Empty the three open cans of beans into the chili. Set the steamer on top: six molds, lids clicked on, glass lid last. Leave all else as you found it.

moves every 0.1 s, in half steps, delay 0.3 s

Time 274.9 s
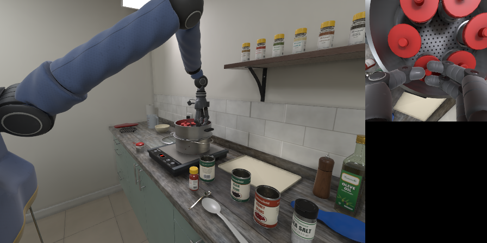C512 R524563489500600500549500587001t500486658i515511660m485509660e496443385

Rt500488503i500513501m500515501
Rt500490501i500513501m500514501
Rt500492501i500510501
Rt500494500i500504500m500503500
Rt500495501
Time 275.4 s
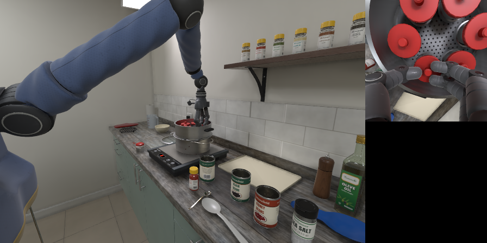C512 R524563489500600500549500587018t500479659i515520660m485520660e496443386

hold
Rt500496501
R498496494
hold
R500494494t500498501i500499500
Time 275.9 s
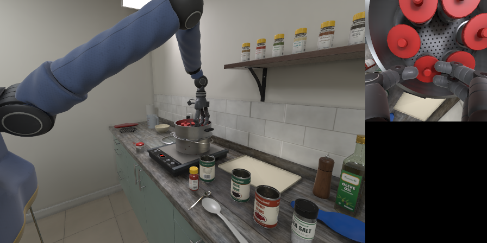C512 R524563490500600500549500587029t500473658i515525660m485525660e496443386

R500482494
R498468498
R493454509502496500500
R486448523500494500500t500502499
R477452544500490500500
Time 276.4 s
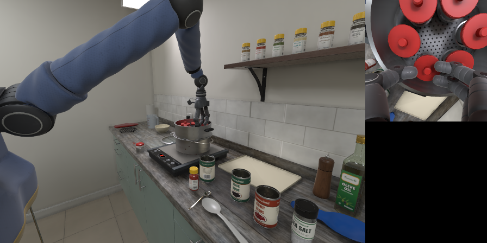C512 R524561489500600500549500587030t500472659i515525660m485525660e496442386

R466464565500484500500
R458482583500478500500t500501500e488502585
R453494596500476500500e485508599
R449500602500476500500e483512603
R449500600502476500500e481516602
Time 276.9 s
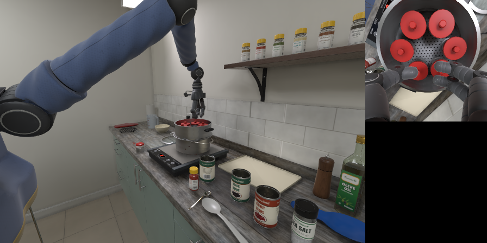C512 R519550500500600500540500591029t500473658i515525660m485525660e492438392

R452498594502476500500e481518594
R454500585502478500500e486528587
R458498583502478500500
R460498581502480500500
R459500579502480500500
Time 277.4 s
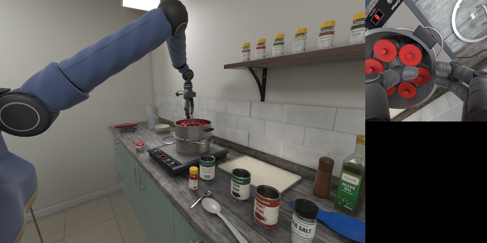C512 R506551527500600499519501598028t500473658i515525660m485525660e486439417

R457504579502480500500
R459508579502480500500
R461518577502478502500
R465528577504478502500
R467538575504478500500e456528583
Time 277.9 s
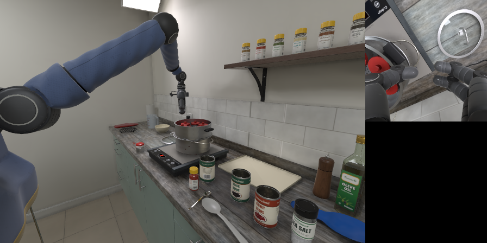C512 R496553550500600499501501600028t500474658i515525660m485525660e477441439

R469548572502478500500
R467556573502478500500e448538586
R469562570504478500500e444538582
R471560568504478500500e445544578
R474554560504478500500
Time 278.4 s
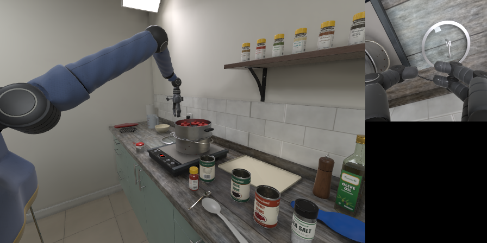C512 R488562569500600499482501598028t500474658i515525660m485525660e465446460

R478544552504482500500
R484530535502488500500
R489516521502492500500
R495504508
hold
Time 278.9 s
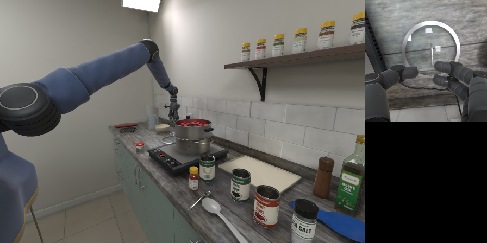C512 R480579588500600499463501593028t500474658i515525660m485525660e451455478

hold
hold
hold
hold
hold
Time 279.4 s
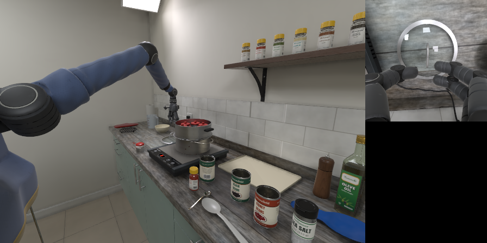C512 R480581590500600500460501592028t500474658i515525660m485525660e449457481

hold
hold
hold
hold
hold
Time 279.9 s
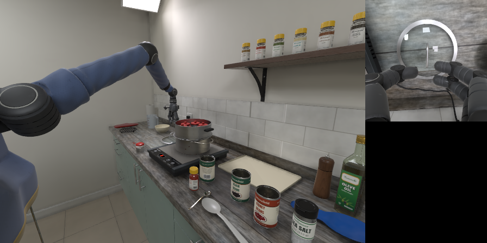C512 R480581590500600500460500592028t500474658i515525660m485525660e449457481

hold
hold
hold
hold
hold
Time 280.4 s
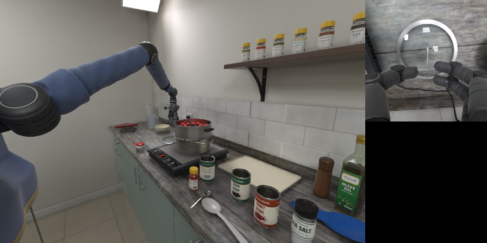C512 R480581590500600500461500592028t500474658i515525660m485525660e449457481

hold
hold
hold
hold
hold
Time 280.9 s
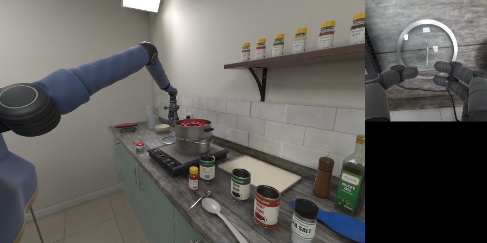C512 R480581590500600500461500592028t500474658i515525660m485525660e449457481

hold
R498508496
R498522496502496500500
R498544498
R496560498500494500500
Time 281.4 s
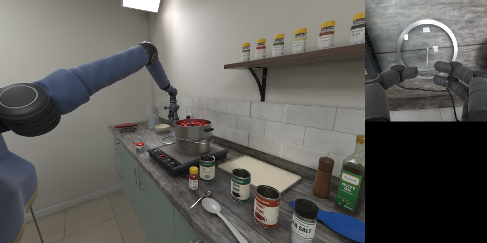C512 R480581590500600500461500592028t500474658i515525660m485525660e449457481

R496572498500494500500
R496572498
R498558496502498502500
R498542494
R498522494
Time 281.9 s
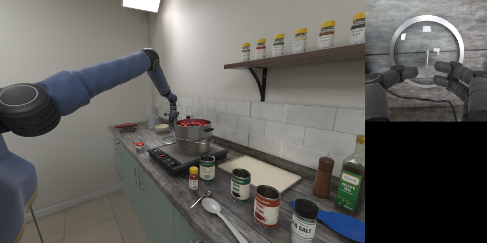C512 R479597590500600499457501590028t500474658i515525660m485525660e451464484

R498510496
R498500498
R498498498
hold
hold
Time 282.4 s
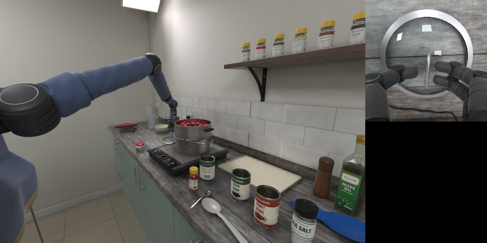C512 R479605590500600500456500590028t500474658i515525660m485525660e453471485

hold
hold
R500494496
hold
hold
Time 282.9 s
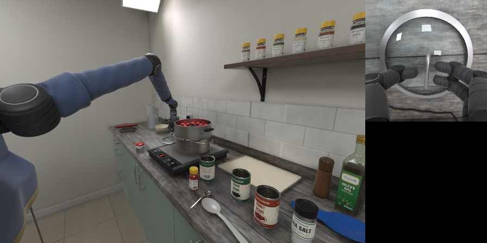C512 R479606590500600500456500590028t500474658i515525660m485525660e453471485

hold
hold
hold
hold
hold
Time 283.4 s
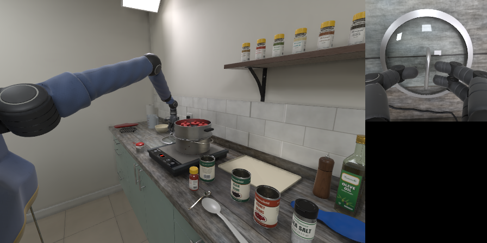C512 R479606590500600500456500590028t500474658i515525660m485525660e453471485

Rt500505500i500495500m500495500
hold
Ri500495500m500495500
Rt500503500i500495500m500495500
Ri500495500m500495500
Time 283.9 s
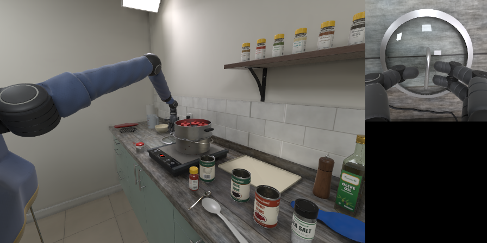C512 R479606590500600500456500590024t500476658i515522660m485523660e453471485

Rt500503500i500495500m500495500
Rt500504500i500495500m500495500
Rt500504500i500495500m500495500
Rt500504500i500495500m500495500
Rt500504500i500501500m500499500
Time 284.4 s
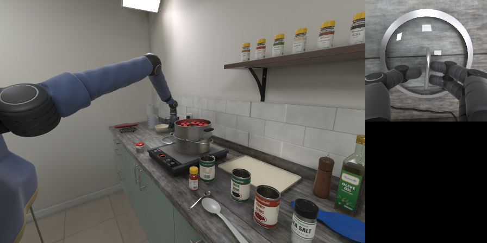C512 R479606590500600500456500590012t500481659i515515660m485515660e453471485

R500494494t500504500i500501500m500501500
Rt500505500
Rt500505500
R498496496t500500499i500499499m500499499
Rt500503497i500495497m500495497
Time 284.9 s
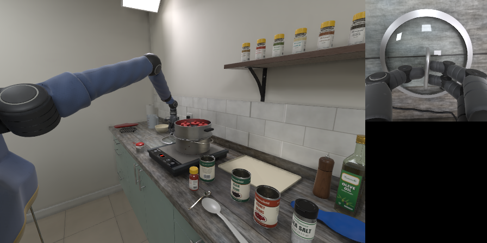C512 R479606590500600500456500590003t500487659i515513660m485513661e453471485

Rt500508494i500491495m500490495
Rt500513491i500488493m500487493
Ri500489494m500489494
R498490496m500490495
R498484496t500508496i500492496m500492496
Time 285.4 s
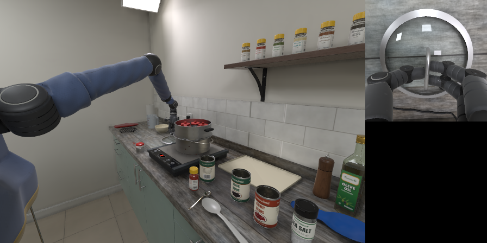C512 R479606590500600500456500590000t500490658i515511659m485511659e453471485

R500474496i500492497
R500458494t500508496
R501434490t500509495i500492496m500492496
R503410484t500509495i500491495
R505392482m500491496
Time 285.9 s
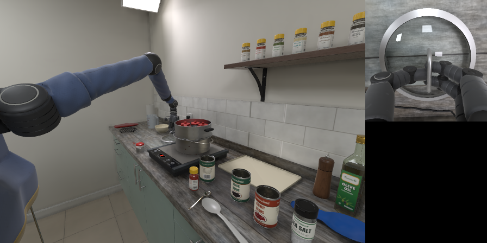C512 R479603590500600500456500590000t500496655i515506658m485506657e453470484

R505384480t500509495
R505382480i500491495m500491495e475450492
R505382480t500510494m500491495
R505380482i500490495m500490495
R507380479
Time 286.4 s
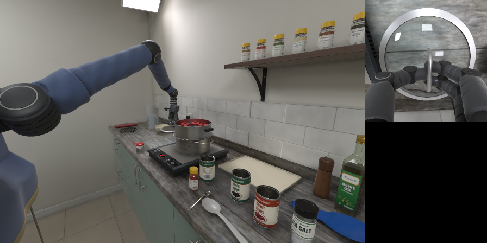C512 R480579586499600501456499590000t500496655i515506658m485506658e454457477

R508386475
R512398465m500490494
R517418451t500511493i500490494
R523442434
R530464418
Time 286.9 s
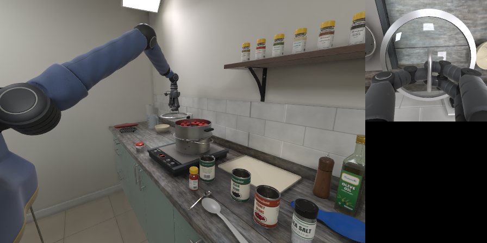C512 R483550581499600501456499590000t500496656i515505659m485505659e450440469

R535484405e538478439
R539494397e543480433
R541496393
R538496391
R540498389
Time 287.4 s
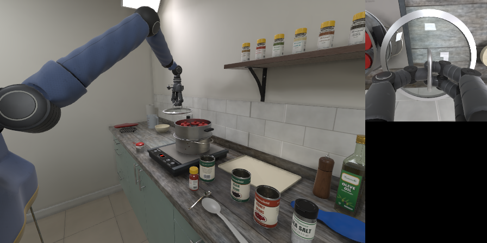C512 R491541562500600501456499590000t500496656i515505659m485505659e457429452

R540498391e535492427
R541498393
R538496391
R540496391
R539496395e517492435
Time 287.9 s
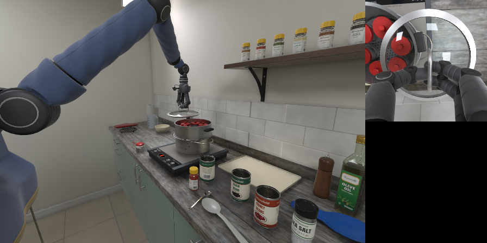C512 R502541533499600501456499590000t500497656i515505659m485505659e470424427

R536496407e510492445
R529496424e507494459
R518496447
R510494465
R503494484
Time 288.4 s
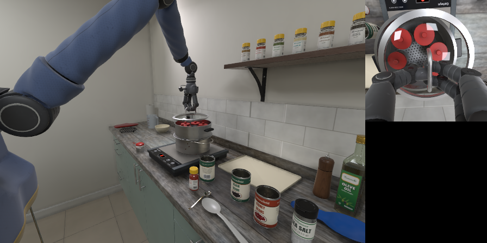C512 R512542507499600501456499590000t500497656i515505659m485505659e476421403

hold
hold
hold
hold
hold
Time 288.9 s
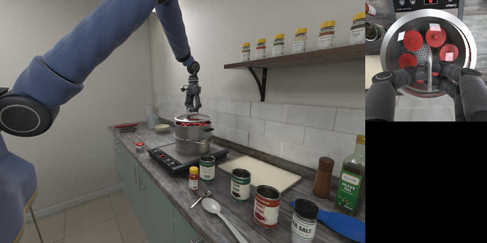C512 R514542501500600500456499590000t500497656i515505659m485505659e477420397

hold
hold
hold
hold
hold
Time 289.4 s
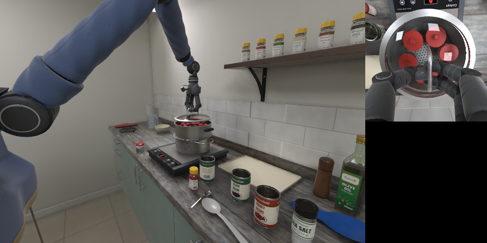C512 R514542501500600500456500590000t500497656i515505659m485505659e477420397

hold
hold
hold
hold
hold
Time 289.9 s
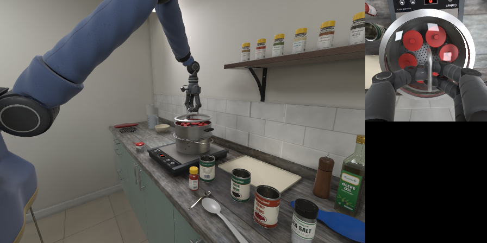C512 R514542501500600500456500590000t500497656i515505659m485505659e477420397

R500494496
R500498496
R498504496
R498510496
R498514496
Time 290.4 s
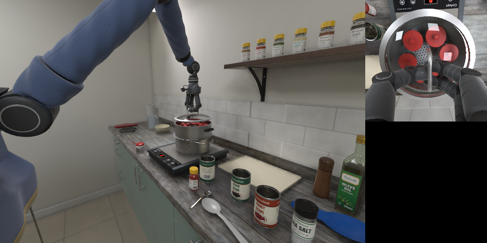C512 R514542501500600500456500590000t500497656i515505659m485505659e477420397

R498516496
R498518494
R498514494
R498510496
R498504498
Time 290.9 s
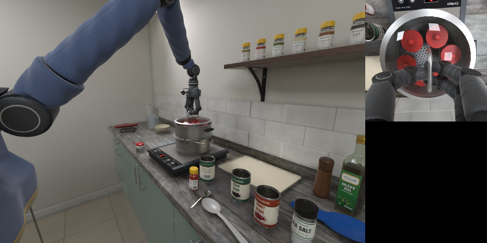C512 R514547501500600500456500590000t500497656i515505659m485505659e479422398

R498502498
Rm500490494
Rt500499501i500499500m500499500
R498500496
Ri500498499m500498499
